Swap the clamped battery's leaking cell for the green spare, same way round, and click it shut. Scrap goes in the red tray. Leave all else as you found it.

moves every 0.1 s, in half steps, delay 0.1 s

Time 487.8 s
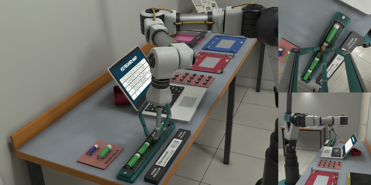C527 R503668497489599505588512454017t500473700i507505699m493505700e510590585

R480500511
R486494509i501496501m499496499
R491490505i501490500m499490498
R495488504501500502500i500484499m499484497
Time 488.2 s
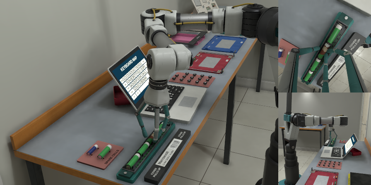C527 R502669498490599505588511454022t500473700i508510700m493510700e510590586

R502490499i499481497m500482496
R507492496i497480496m502481496
R507496496
R506500498
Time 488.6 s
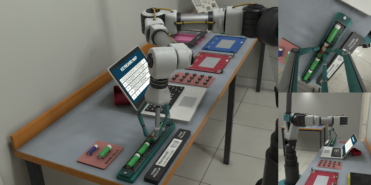C527 R503668497490599505588511454016t500473700i507502700m492502699e510590586

hold
hold
hold
R497504503i495503500m501506501
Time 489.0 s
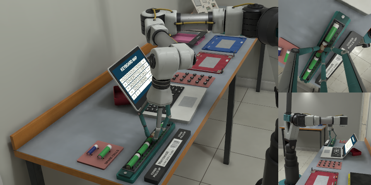C527 R504668497489599505588512454016t500473700i507499700m491499698e510590585

R497508503t500513497i482495493m516497495
R498510501t500526491i468485483m531487485
Rt500535486i459476472m541478474
hold
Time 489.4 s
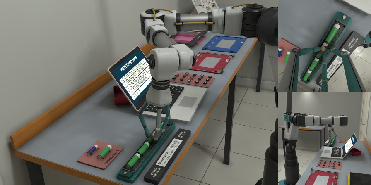C527 R503669497489599505588512454007t500479698i502502699m496502698e510590585

Ri459475472
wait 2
R504498499
R504490499
R504476499
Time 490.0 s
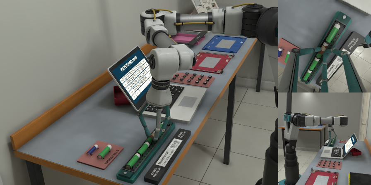C527 R503669497489599505588513454006t500479697i502502699m496502698e510590585

R502460499
R495444504t500527490i460476473m538478476
R479440515t500515495i461480475m538482478
R454446532t500516494i460481474m539482477
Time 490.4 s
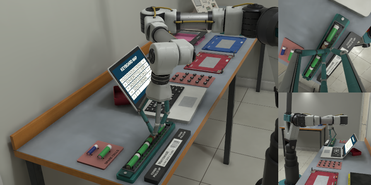C527 R502662498489599505588512454000t500493693i502497699m496498697e510587586

R430458550499500498500t500490507i500504501m501503503e512480550
R436476545m502504502
R459490529t500494505
Rt500502501
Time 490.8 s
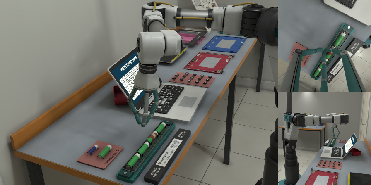C527 R493657505490599505588511454005t500484699i505501700m496501700e511584592

Rt500505500
Rt500505500
Rt500505500
R511500494t500505500
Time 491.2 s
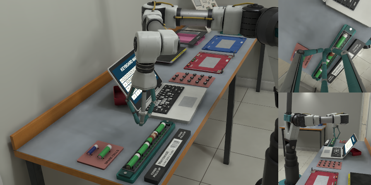C527 R492657505490599505588511454001t500490699i506502701m496502700e511584592

R521506488t500505500
R539514476t500505500
R558522463501500502500t500505498i491496496m507496497
R562524459t500505498m508495497
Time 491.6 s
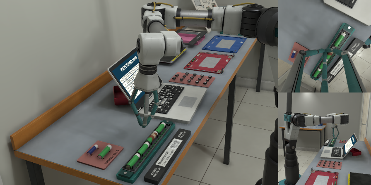C527 R497659502489599505588512454000t500494700i505503701m496503700e511585590

R555522463
R537514475
R521506488
hold
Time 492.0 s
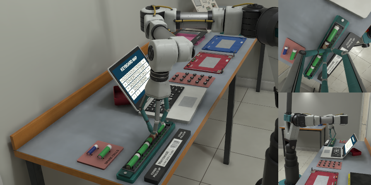C527 R503662497489599505588512454000t500494700i505502700m496502700e510587585

hold
Ri492496497m507496497
hold
Rt500490499i503502499m496502499
hold
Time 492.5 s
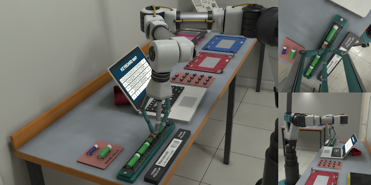C527 R504662497489599505588512454000t500492699i506502700m495502699e510587585

Rt500489500m497502500
Rt500487501i501501500
Rt500490501
hold
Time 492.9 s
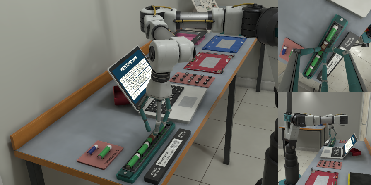C527 R504662497489599505588512454016t500474700i508504699m492504699e510587585

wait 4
R502510499
R502520499
R502528499
R500528500
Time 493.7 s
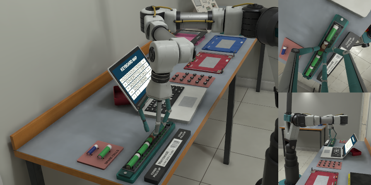C527 R503664497489599505588512454017t500473700i508504699m492504699e510588585

R500526500
R500522500
R491514505
R484506508
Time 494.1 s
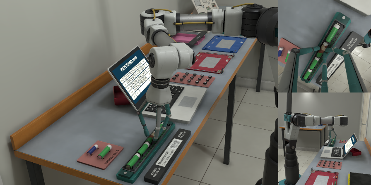C527 R503668497489599505588512454017t500473700i508505699m492505699e510590585

R482500510m501499500
R488494507501502502500i500496501m501496500
R491492505i499491500m501491499
R494490502i499485499m501485498
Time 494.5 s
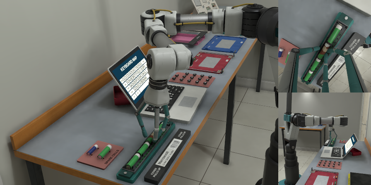C527 R502669498489599505588512454022t500473700i508510701m492510701e510590586

R502490499i498481496m501481496e500490500
R507492496i496480494m503480495
R507496496
R510502497500500500500i501507500m501508501
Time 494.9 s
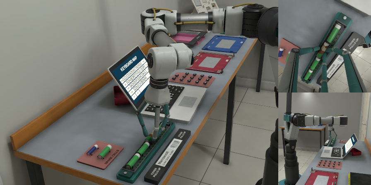C527 R502668498489599506588513453019t500469701i507496698m493495698e510589586

Rt500510497i502519503m499519503
R509500495t500514496i506522504m495521504
Rt500505499i502507502m498507502
Rt500502501i500494500m500495500
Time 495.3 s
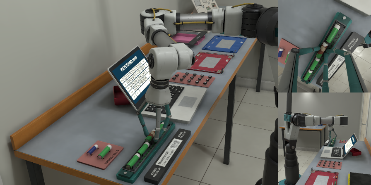C527 R503668498489599506588512453024t500477698i509514700m491513701e510589585

Rt500497502i498485499m502486498
Rt500495502i498488498
Rt500494501i499497499m501497499
Rt500503499i498502500m504500500
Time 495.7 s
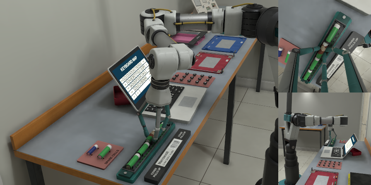C527 R503668497489599506588512454016t500472701i508501699m492501699e510589584

Rt500510497i492498497m508498497
Rt500523493i476488489m523488489
Rt500534487i463480477m536480477
Rt500536486i460478474m540477474
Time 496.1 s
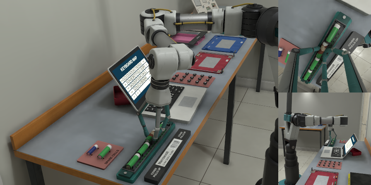C527 R503668497489599506588512454008t500477699i504502698m496502699e510590585

Ri461477474
hold
hold
R503492500
R503484500
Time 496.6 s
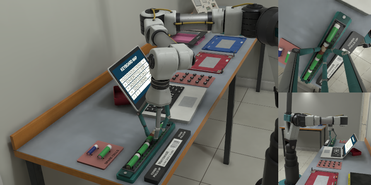C527 R503668497489599506588512454007t500479698i503503698m497503698e510589585

R503470500
R500458500
R492448506
R479444515
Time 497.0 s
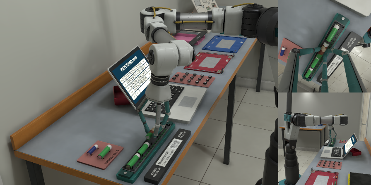C527 R503663498489599506588512454007t500479698i503503698m497503698e510587585

R451454535
R424466552500500497500
R399480569
R386486578499500496500e517496561
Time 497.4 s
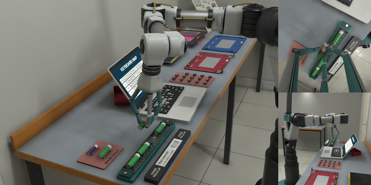C527 R493657504490599505588511454007t500479698i503503698m497503698e511585591

R381490582e516496554
R379490583
R378490584499500498500
R378490584
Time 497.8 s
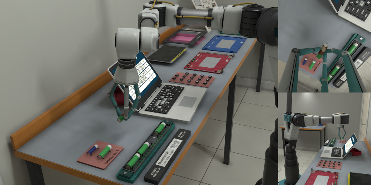C527 R474656517492600505588509454007t500479698i503503698m497503698e513584599

R378490584
R381490585499500498500
R384490589e502498506
R391490597499500498500e502498506
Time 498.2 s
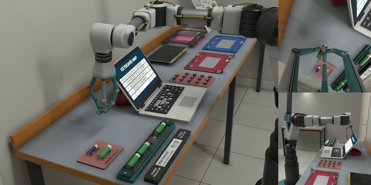C527 R454655530494600504588507454007t500479698i503503698m497503698e514585602

R404492610499500498500e506498513
R418492621499500498500e511502522
R443494632497502497500e512502534
R465496640495504494500e520504546
